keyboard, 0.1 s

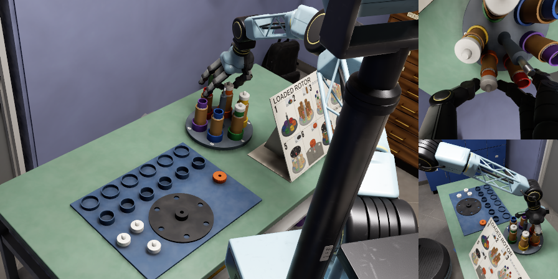R 176 993 1578, -10 96 27, -95 -1 -31, 30, tips 0 -27 174, 30 95 176, 0 26 177, -30 95 176. Camera 2007, 6 62 78, 99 -10 0

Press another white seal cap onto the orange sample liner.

> r7 w1 x15
